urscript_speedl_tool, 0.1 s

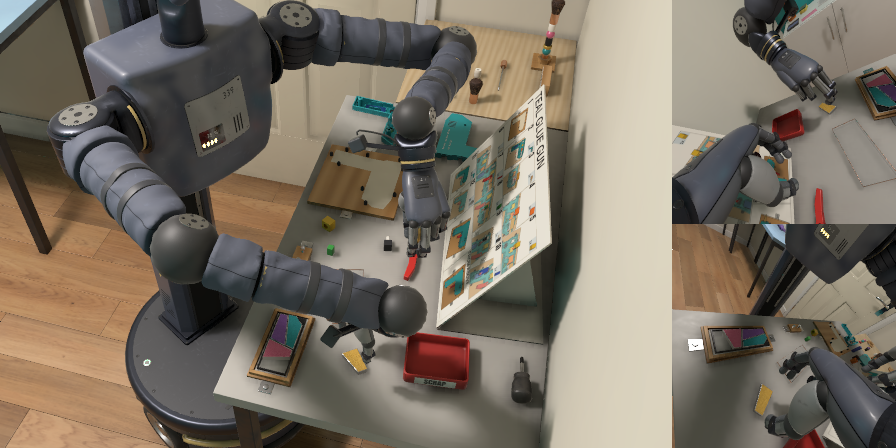R 36 1023 709, 0 100 0, -42 0 91, 61, tips 15 9 124, 24 85 126, 6 85 125, -10 40 66, -21 40 59. L 137 966 879, 0 100 0, -18 0 98, 29, tips 15 -25 125, 23 -68 126, 6 -69 126, -10 -40 66, -21 -39 60. Base. Camera 1099, 0 72 69, 100 0 0

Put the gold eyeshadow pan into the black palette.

speedl(in_tool([0.003, -0.001, 0.120, 0.00, 0.00, -0.08]), a=5) # right
rq_move(106) # right
set_thumb([0.000, 0.010, 0.000]) # right
set_index([0.000, 0.000, 0.000]) # right
set_middle([-0.001, -0.017, 0.000]) # right
set_ring([0.000, -0.004, -0.013]) # right
set_little([-0.002, -0.001, -0.009]) # right
speedl(in_tool([0.000, 0.000, 0.000, 0.00, 0.00, 0.00]), a=5) # left
rq_move(178) # left
set_thumb([0.000, 0.000, 0.000]) # left
set_index([0.000, 0.000, 0.000]) # left
set_middle([0.000, 0.000, 0.000]) # left
set_ring([0.000, 0.000, 0.000]) # left
set_little([0.000, 0.000, 0.000]) # left
set_base([0.000, 0.000, 0.00])
